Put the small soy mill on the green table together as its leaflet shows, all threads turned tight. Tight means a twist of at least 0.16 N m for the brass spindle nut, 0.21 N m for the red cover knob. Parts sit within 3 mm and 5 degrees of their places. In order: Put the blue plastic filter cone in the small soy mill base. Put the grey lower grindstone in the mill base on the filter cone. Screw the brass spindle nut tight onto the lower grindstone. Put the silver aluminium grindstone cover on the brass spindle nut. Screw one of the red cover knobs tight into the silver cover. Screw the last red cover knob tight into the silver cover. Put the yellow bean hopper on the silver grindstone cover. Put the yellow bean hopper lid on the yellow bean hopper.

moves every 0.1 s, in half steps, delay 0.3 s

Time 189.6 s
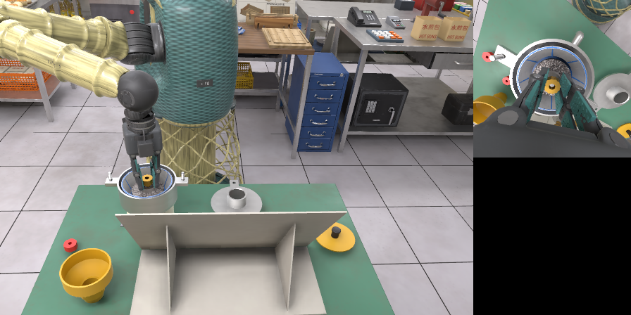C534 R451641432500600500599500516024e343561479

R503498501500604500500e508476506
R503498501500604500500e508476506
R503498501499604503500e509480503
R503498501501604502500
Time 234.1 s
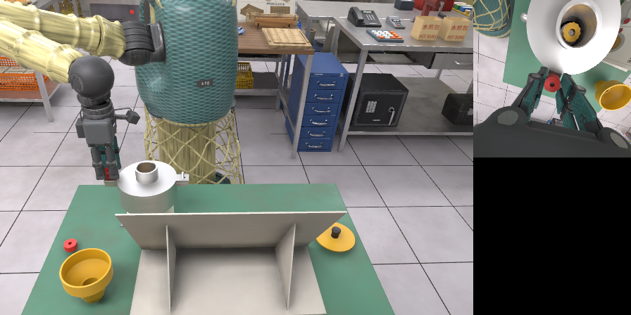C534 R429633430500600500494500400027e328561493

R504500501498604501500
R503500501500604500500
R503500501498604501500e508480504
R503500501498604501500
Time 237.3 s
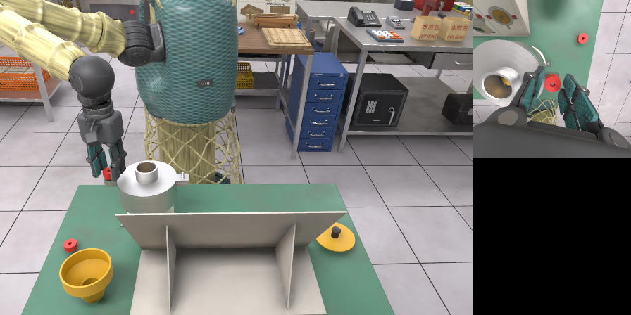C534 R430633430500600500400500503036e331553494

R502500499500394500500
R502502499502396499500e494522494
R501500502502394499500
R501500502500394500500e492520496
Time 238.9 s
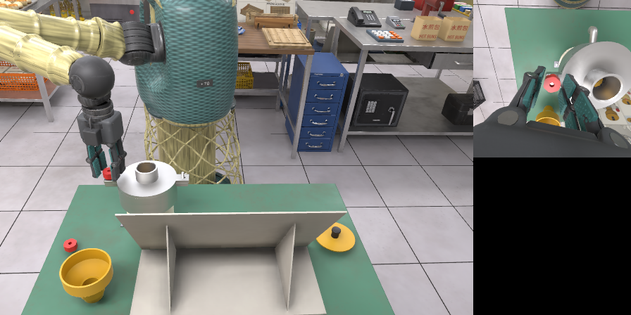C534 R430633430500600500600500499036e327568491

R500500500502434499500
hold
R503498501500496500500
hold
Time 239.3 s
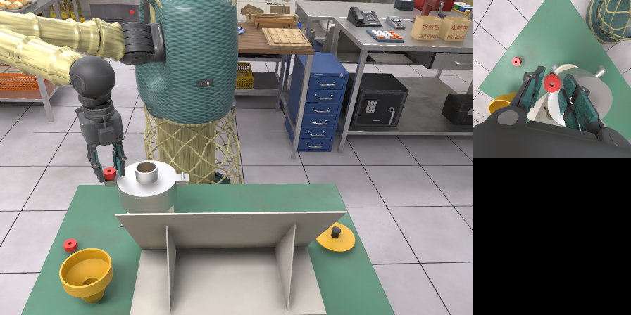C534 R429633430500600500579500561036e326570490

R503498501500500500464
hold
R500500500
hold
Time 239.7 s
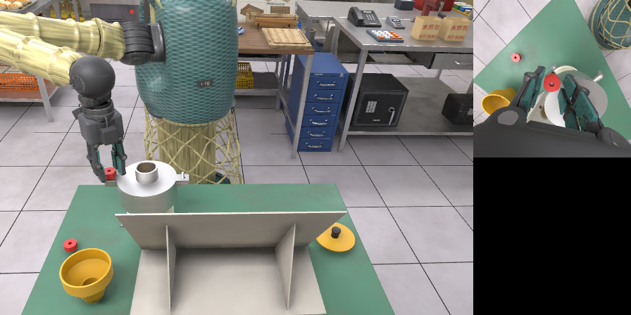C534 R430633430500600500578500563030e326570490

R503500501500506500500
R503500501500540500500
R503500501498580501500e501494502
R503500501498600501500
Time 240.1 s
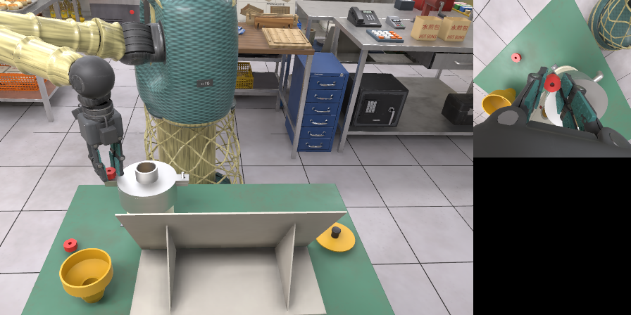C534 R429633430500600500579500562027e326570490

R503500501498604501500e501492502
R503500501500606500500
R503500501500606500500
R503500501498604501500e503488503
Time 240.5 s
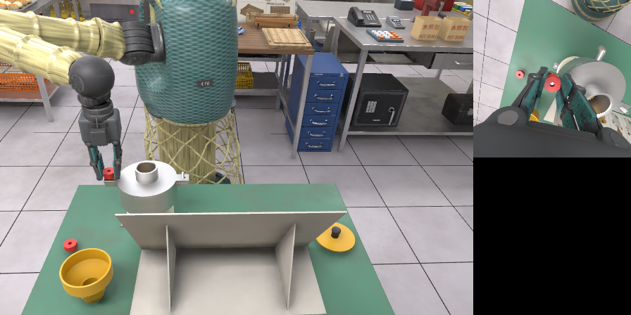C534 R429633430500600500600500499027e326568491

R503500501498604501500
R503500501500604500500e503488503
R503500501500604500500
R503500501500604500500e505486503
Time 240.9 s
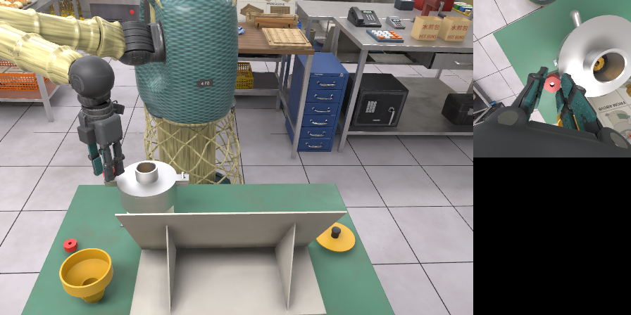C534 R429633430500600500570500428027e327565492

R503500501498606501500
R503500501498606501500e505486503
R503500501498604501500
R503500501500604500500e507484502
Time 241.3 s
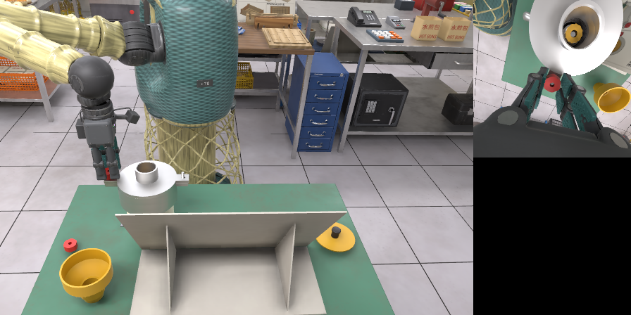C534 R429633430500600500498500400027e328562493

R503500501500604500500
R503500501499604503500e509482501
R503500501499604503500
R503500501500606500500
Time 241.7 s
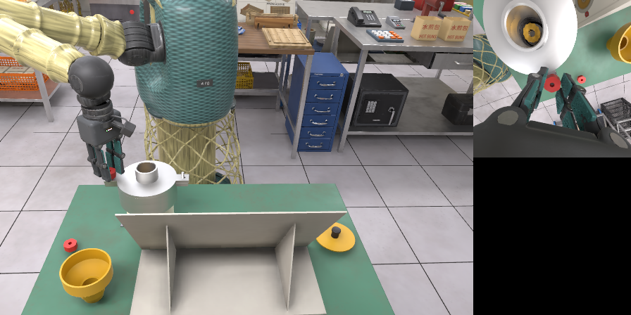C534 R429633430501600500428501431027e329558493

R503500501500604500500e508478506
R503500501498604501500
R503500501498606501500e510476505
R503500501500606500500
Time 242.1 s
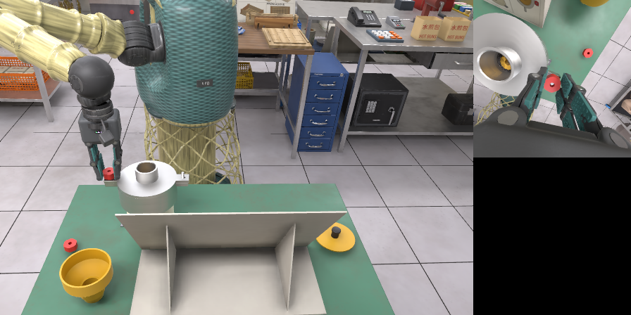C534 R429633430500600500400500502027e331554494

R503500501500604500500e512476505
R503500501500604500500
R503500501500606500500e515470508
R503500501501582502500
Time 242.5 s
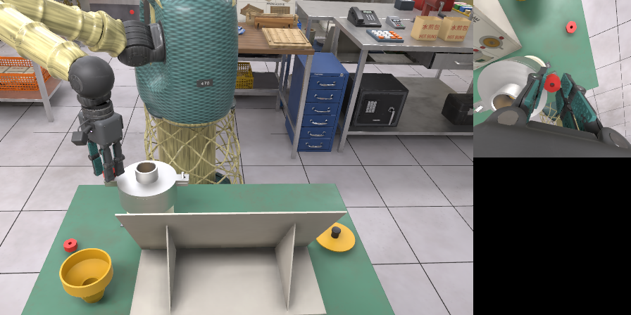C534 R429634430500600500431500572027e333548496

R503500501501540502500
R503498501500514500500
hold
hold
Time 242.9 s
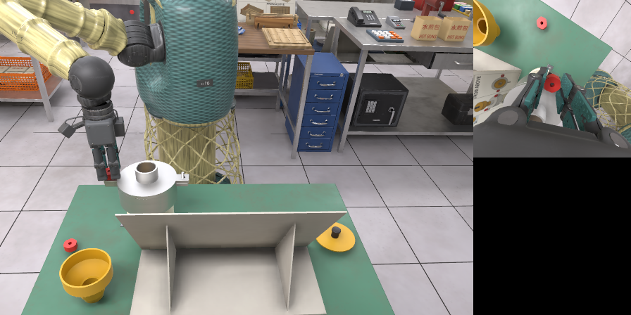C534 R429634430500600500479500598027e336542497

R503498501500502500510
R503498501500500500509
hold
R500500500
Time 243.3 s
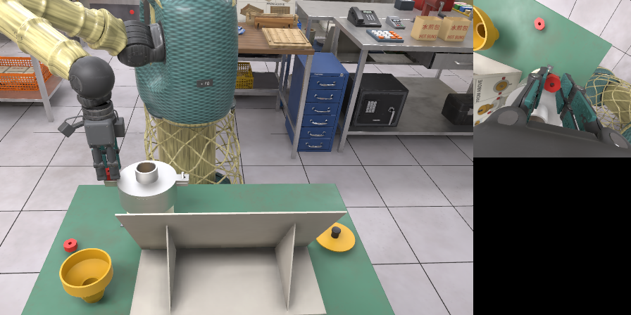C534 R429634430500600501481499598033e336542497

hold
hold
hold
R501468502500490500500e492500507
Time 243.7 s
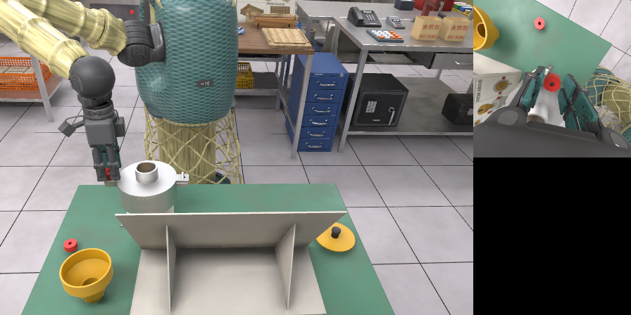C534 R430633430500600501481499598036e336542497

R497442499500474500503e487500512
R483456484500452500500e483514507
R468488470500432500505e479532498
R457516455500422500500e475544493
R450532453500420500507e477548488
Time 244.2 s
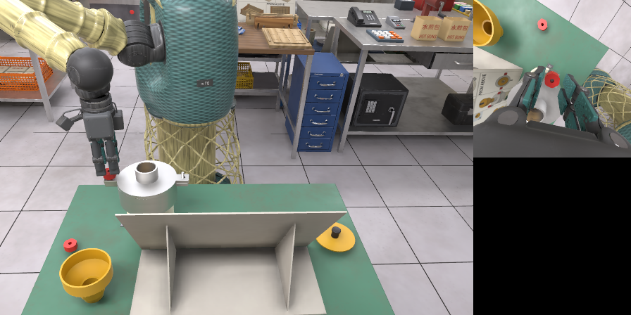C534 R429626430500600500467500595036e334544499

R452542454500420500500e479548488
R455544457500420500503e484544488
R459554462500418500500e488544487
R465560467500420500500e488542489
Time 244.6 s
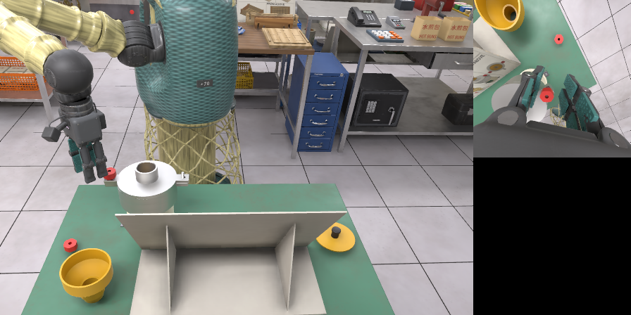C534 R419630420500600500421500561043e328553497

R470566471498420501500e490540488
R476570476498420501504e492538488
R480572481500424500500e494538487
R481574485500430500500e496538487
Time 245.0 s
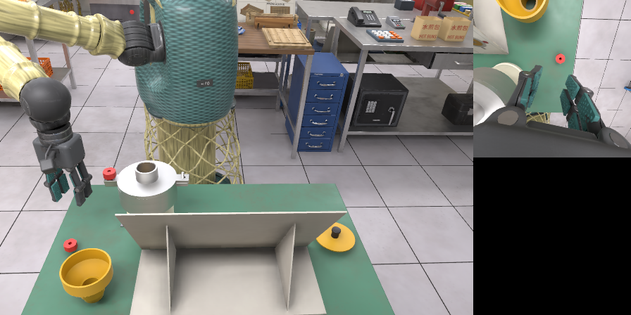C534 R410642412500600501400500505046e326563494

R488566489498444501500
R494552495498462501500
R500528500500482500500
R501508502500494500500
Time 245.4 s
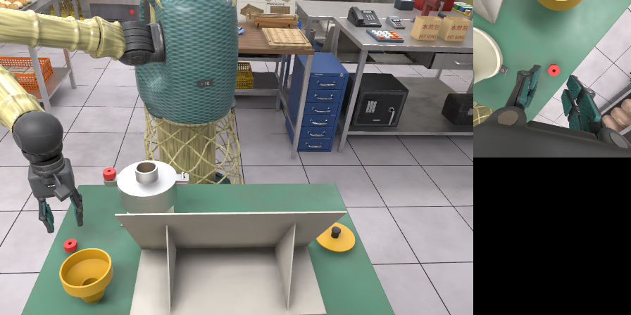C534 R406658408500600501412501452050e326570491

hold
hold
R505522503
R507544502
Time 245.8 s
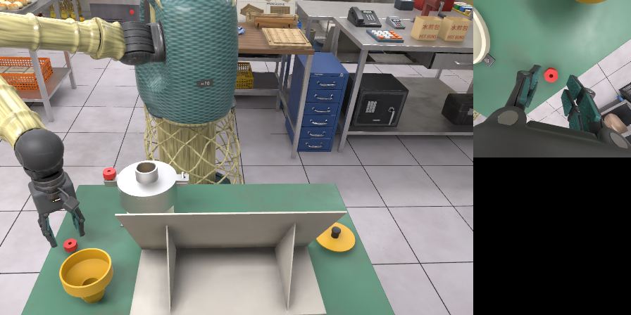C534 R405664408500600501419500441050e326571490

R505546503
R503530501e500516494
R501514502e497510499
hold
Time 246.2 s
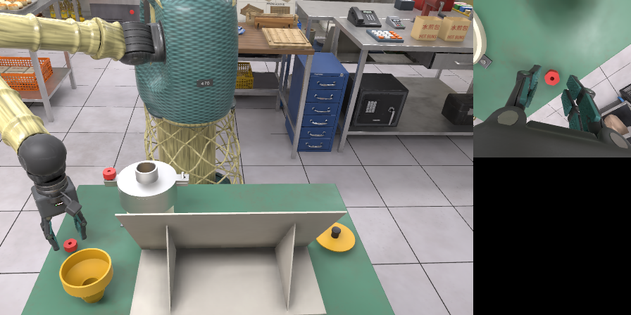C534 R406670408500600501419500442050e327572488

hold
R501498502500500500460
R501498502500500500460
R500498500500500500460
